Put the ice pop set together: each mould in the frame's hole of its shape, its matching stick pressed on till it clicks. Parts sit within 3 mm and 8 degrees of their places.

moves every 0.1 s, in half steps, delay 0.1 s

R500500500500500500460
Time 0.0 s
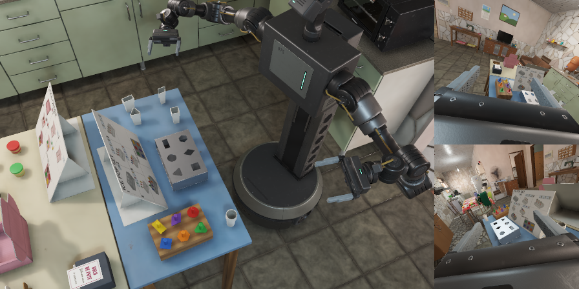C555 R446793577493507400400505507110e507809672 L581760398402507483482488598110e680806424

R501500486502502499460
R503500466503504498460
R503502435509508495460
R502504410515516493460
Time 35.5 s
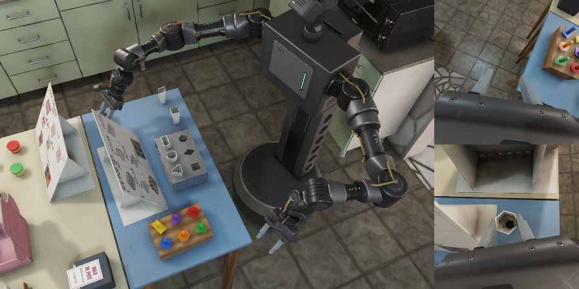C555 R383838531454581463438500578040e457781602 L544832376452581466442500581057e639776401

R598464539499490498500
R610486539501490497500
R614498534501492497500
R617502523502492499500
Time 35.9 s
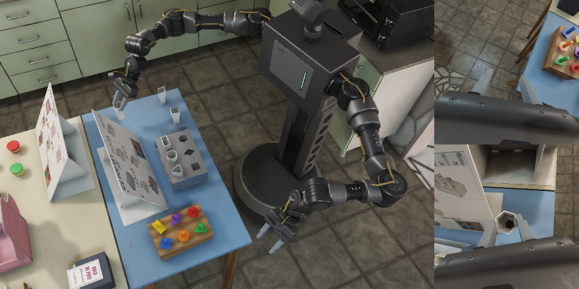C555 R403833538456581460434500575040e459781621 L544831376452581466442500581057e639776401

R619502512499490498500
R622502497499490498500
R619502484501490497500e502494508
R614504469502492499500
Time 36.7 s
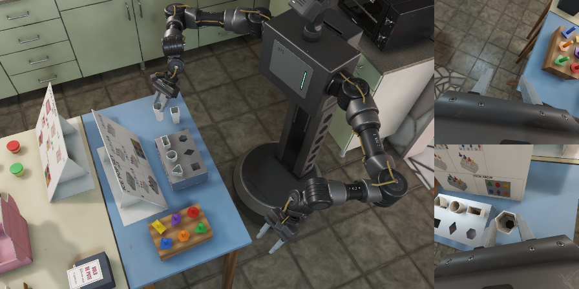C555 R446834528461580455425501566040e458777618 L544831376452581466442500581057e639776401

R590502418502492499500e480440381
R581504421502492499500e490438382
R569504433e499446393
R551510453500496500500e502464417
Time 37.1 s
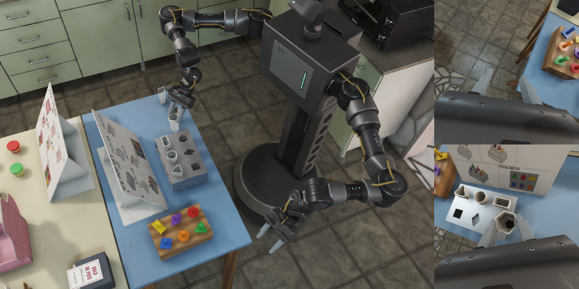C555 R462834513463581454422500563040e456766596 L544832376452581466442500581057e639776401

R532508472e503486447
R515508486
R506504494
hold
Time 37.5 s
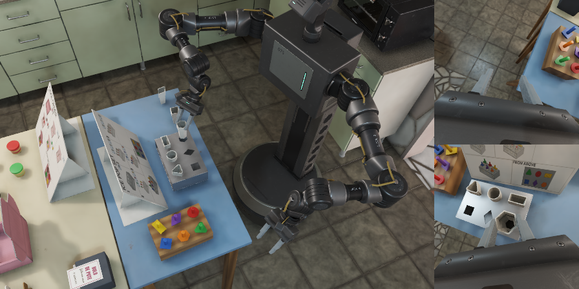C555 R467836509463581454422500562040e456764589 L544831376452581466442500581057e639776401

hold
hold
hold
R498520501
R498540501
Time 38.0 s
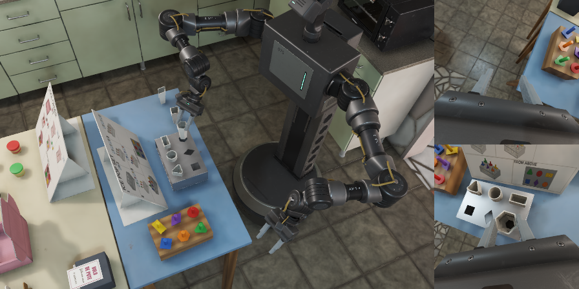C555 R467837509464581454422500562040e456765589 L544831376452581466442500581057e639776401

R498556501
R500558500
R500560500
R500556500
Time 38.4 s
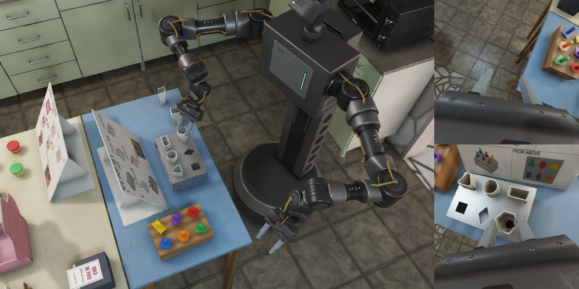C555 R467850509464581454422500562040e457775590 L544831376452581466442500581057e639776401

R500544500
R501530502
R501514502
R501506502
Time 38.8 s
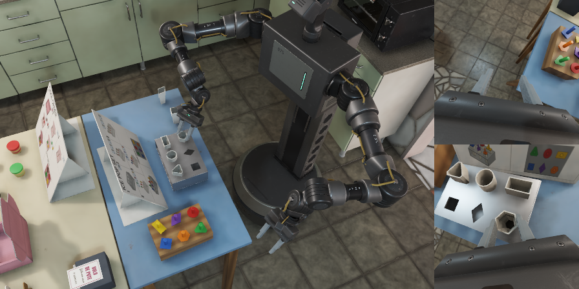C555 R467855509463581453422500562040e457781591 L544831376452581466442500581057e639776401

hold
hold
R500500500500500500500
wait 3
R500500500500500500515
hold
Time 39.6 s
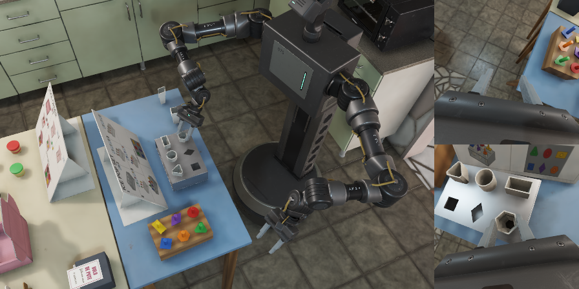C555 R467855509463580453422500562051e457781591 L544831376452581466442500581057e639776401

hold
hold
R502494503
R510480513
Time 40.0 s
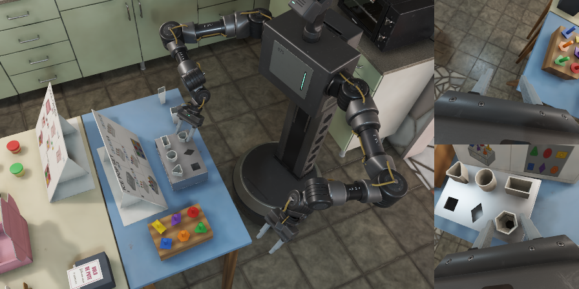C555 R467854510463580453422500562055e457780591 L544831376452581466442500581057e639776401

R513466522502496499500
R511458531502486499500
R499460533502478499500
R486470534501470497500
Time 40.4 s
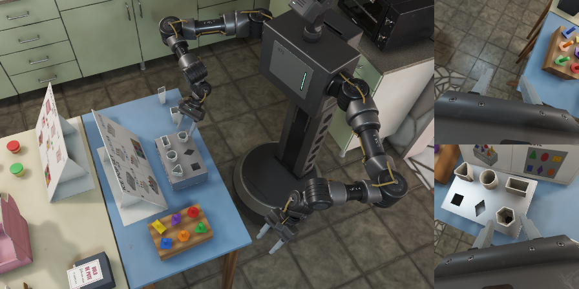C555 R468847515468581451416500554055e456776598 L545831376452581466442500581057e639776401

R470480532499464498500
R463486527500460500500
R459490525500460500500
R461492524500460500500
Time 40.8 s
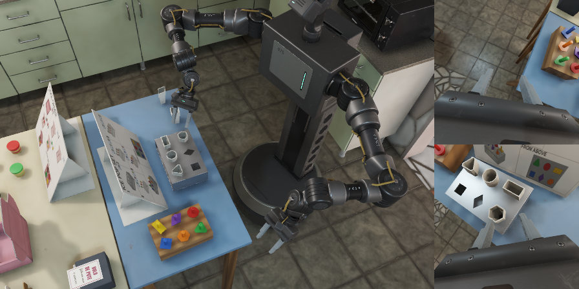C555 R461844521483582445405500530055e458776616 L544831376452581466442500581057e639776401

R459494525500460500500
R459496525500460500500
R456498524500460500500
R458498523500462500500
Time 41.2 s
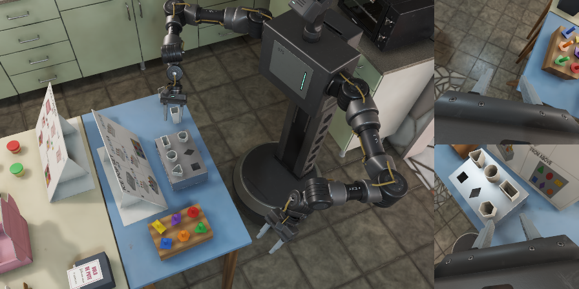C555 R454843525496582442400500507055e460775625 L544831376452581466442500581057e639776401

R458500523500462500500
R458500523502462499500
R456500524502462499500e492482484
R458500523502462499500
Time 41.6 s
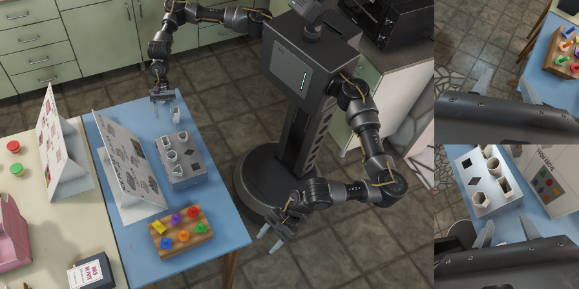C555 R446843529512582444402501481055e460773625 L544831376452581466442500581057e639776401

R459500525500464500500
R461498521500472500500
R466498521500482500500
R480498510
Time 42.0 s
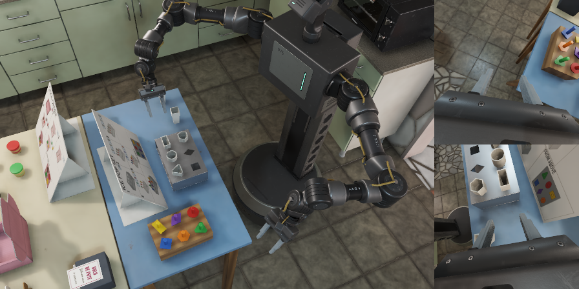C555 R438843533523582447407501462055e458771620 L544831376452581466442500581057e638776401

hold
hold
hold
B500500493
B500500478
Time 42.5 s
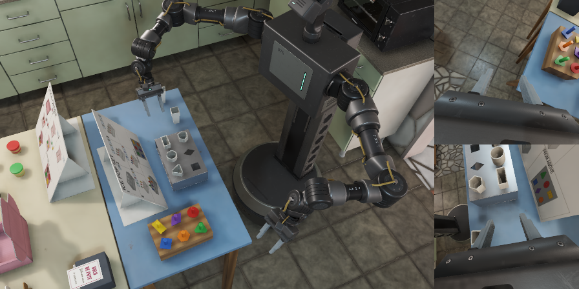C555 R437843535523582447408501462055e459770620 L544831376452581466442500582057e638776400

R500500504 B500500458
L496498505 B500500444
R498502508 L494498506 B500500435
R498500504 B500500433
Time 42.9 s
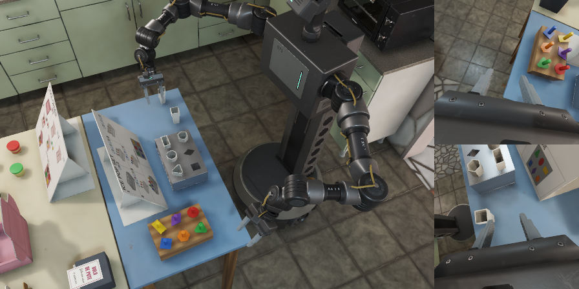C555 R435843560515582444403501476055e470770641 L517831387447581474455500589057e614777397

B500500439
B500500450
B500500466
L502500496 B500500483
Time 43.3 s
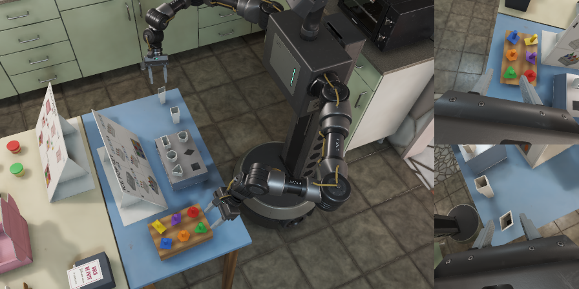C555 R438843585506582443400501491055e484770661 L493831402444581481469500595057e590776397

R501500495 L502500496
L504500495
R500500496500498500500
hold
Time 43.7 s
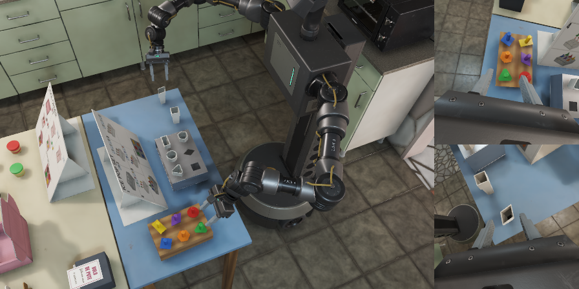C555 R438843586506582443400501491055e484771661 L492831402444581482469500595057e589776397

R499500503
hold
hold
hold
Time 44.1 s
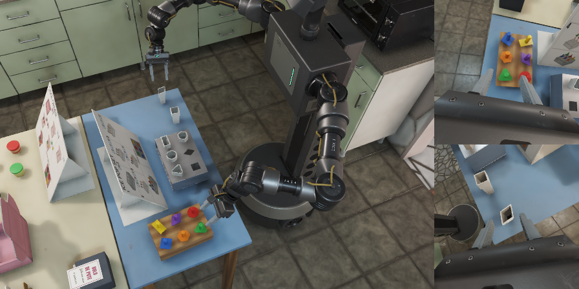C555 R438843586506582443400501491055e484770661 L492831402444581482469500595057e589776397

R500510504
R503518510501502502500
R502524508
R501518502
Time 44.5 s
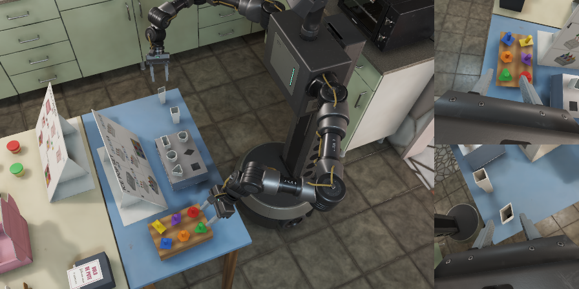C555 R438846587505582443400500492055e485772662 L492831402444581482469500595057e589776397

R501512497
hold
hold
hold
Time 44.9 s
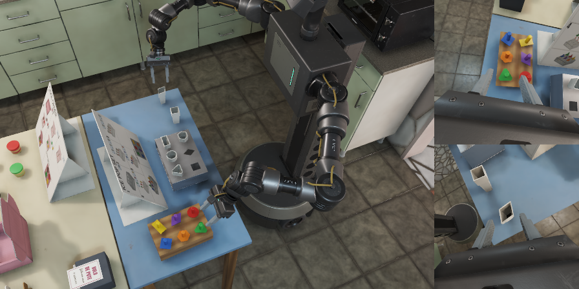C555 R438847587505582443400500492055e485773662 L492831402444581482469500595057e589776397

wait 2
R501514490
R501530478499500503500
R503544470
R503544470
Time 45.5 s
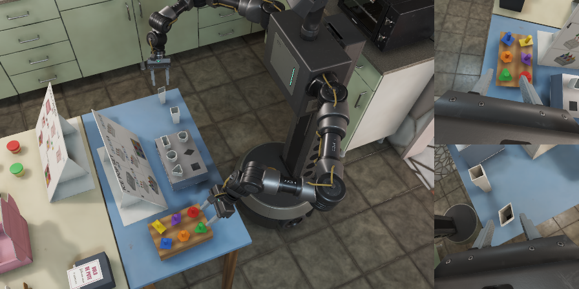C555 R438852584504582443400499491055e484775660 L492831402444581482469500595057e589776397

R503536475
R501524483
R501512490
hold
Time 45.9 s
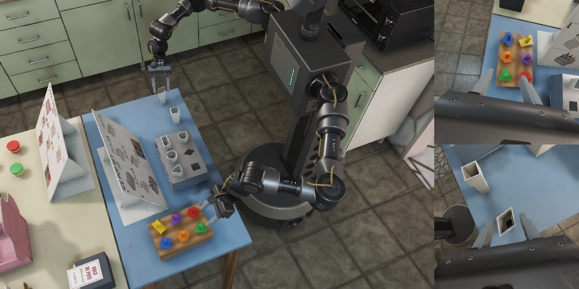C555 R439858580504582443400499491055e482779657 L492831402444581482469500595057e589776397

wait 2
R501500502500500500467
hold
R500500500
hold
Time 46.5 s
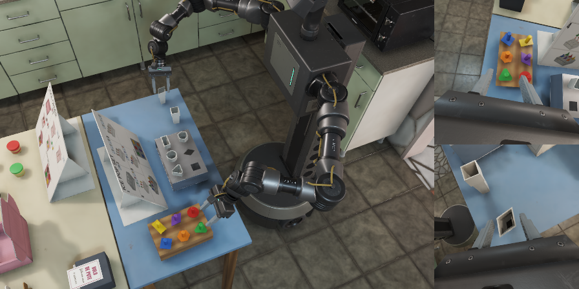C555 R439858580504582443400499492038e482779657 L492831402444581482469500595057e589776397

hold
hold
R500486500500502500500
R500464500
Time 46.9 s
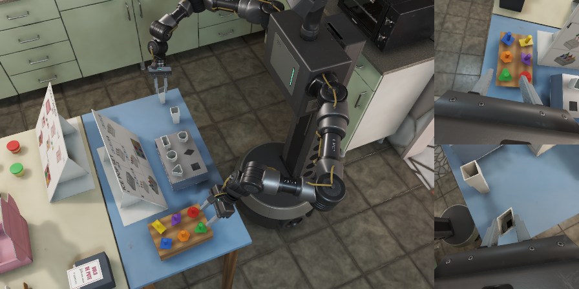C555 R439857580504582443400499492031e482779657 L492831402444581482469500595057e589776397

R502434496500506500500
R506408487500512500500
R514392473500516500500
R524394455500520500500
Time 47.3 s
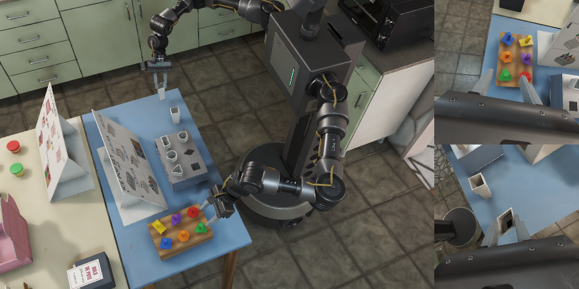C555 R440842577500582443400499499031e484772660 L492831402444581482469500595057e589776397

R537412433500520500500
R547438416499520498500
R553462403499520498500e478482460
R558480398500522500500
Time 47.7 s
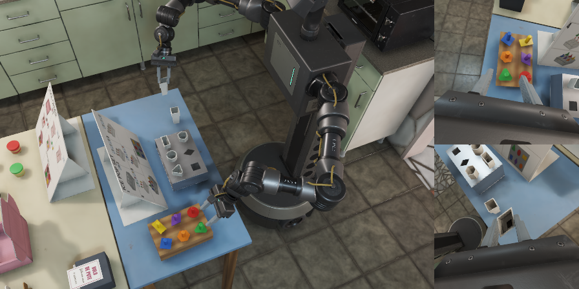C555 R448828562492582443401499513031e482767657 L492831402444581482469500595057e589776397

R558492395500522500500
R560498394500522500500
R557500393499522498500
R554500393500520500500
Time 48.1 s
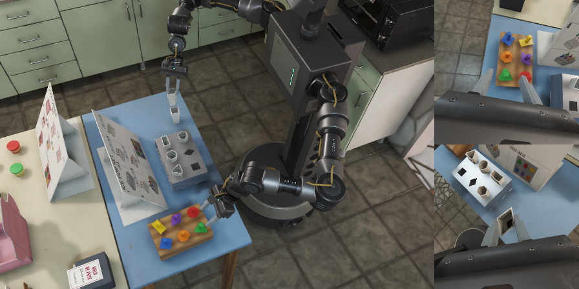C555 R458827544485582445403499526031e475766641 L492831402444581482469500595057e589776397

R552500392500520500500
R550498388500522500500e481478367
R544498387500522500500
R537498387500522500500
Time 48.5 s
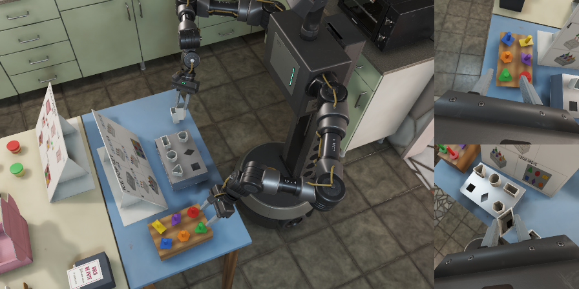C555 R468827523477582447408500540031e471763615 L492831402444581482469500595057e589777397

R529502385500522500500
R517506385500522500500
R509516394499520503500
R506532413499516503500
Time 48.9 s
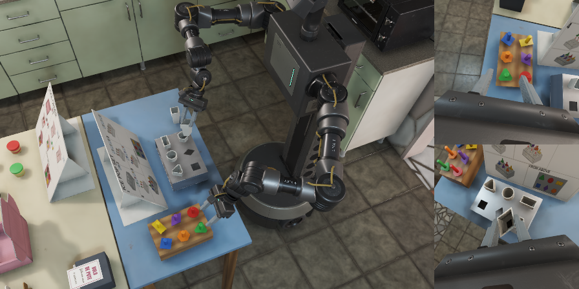C555 R473828498469582452416500554031e474762588 L492831402444581482469500595057e589777397

R504538444498510501500
R501534474
R499524494
R498512501500500500500
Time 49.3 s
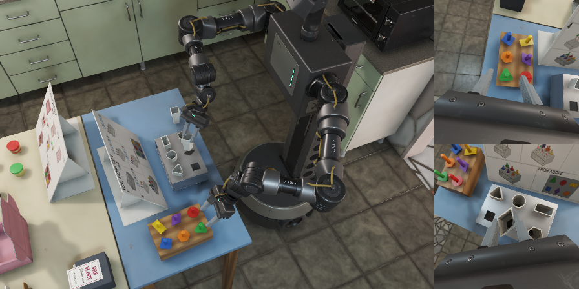C555 R473835490467582453418500558031e477767580 L492831402444581482469500595057e589777397

hold
hold
hold
hold
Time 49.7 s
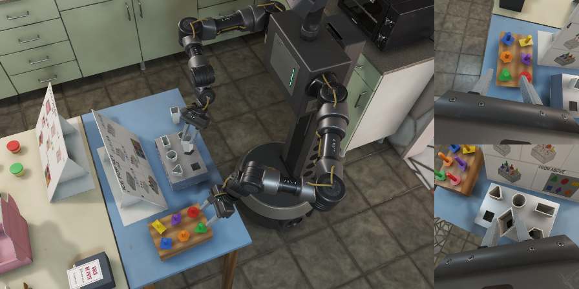C555 R473835490467582453418499558031e477767580 L492831402444581482469500595057e589777397

hold
hold
R503518501500502500500 Le503492501
R504540502500504500500
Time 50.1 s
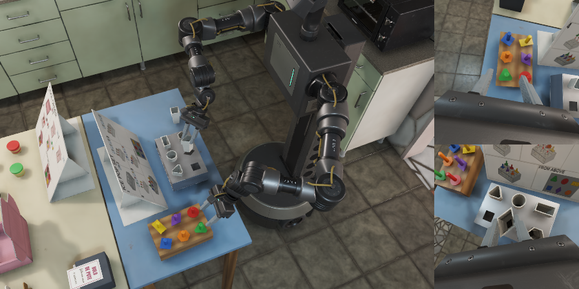C555 R473835490467582453418500558031e477767580 L492831402444581482469500595057e589776397

R504556502
R502564503
R500562500
R500560500
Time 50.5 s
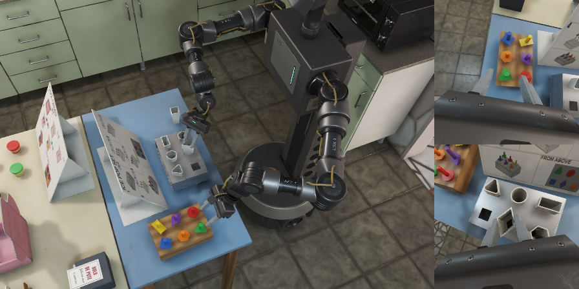C555 R474848491466582454419500559031e477775579 L492831402444581482469500595057e589776397

R501546502
R501532502
R498514501
hold
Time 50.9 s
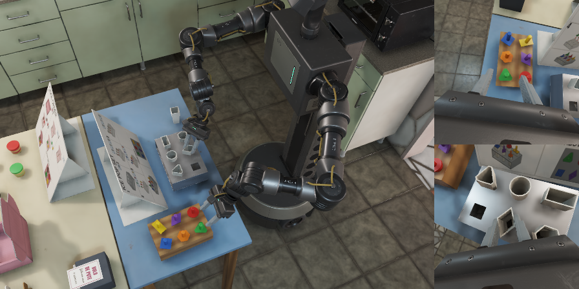C555 R474855491466582454419499559031e478780580 L492831402444581482469500595057e589776397

hold
R501500502500500500528
hold
hold
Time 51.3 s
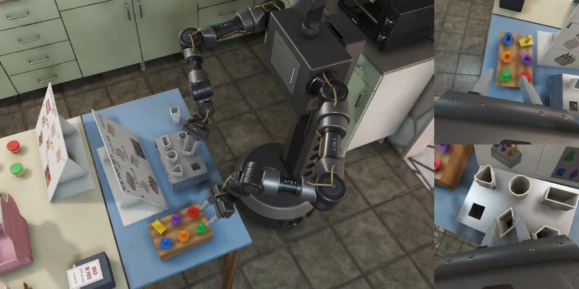C555 R474855491466582454419499559038e478780580 L492831402444581482469500595057e589776397

R500500500
hold
hold
R503496501
R509480511
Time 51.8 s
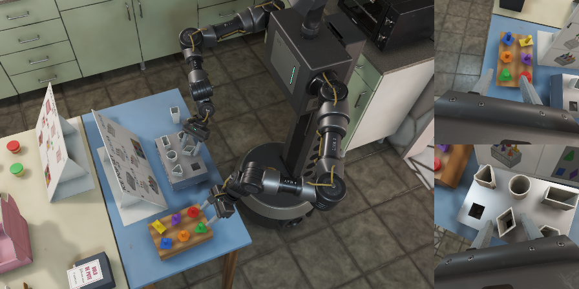C555 R474855491466582454419499559059e478780580 L492831402444581482469500595057e589776397

R513462522500498500500
R504454535500494500500
R485456542500486500500
R455470550500474500500
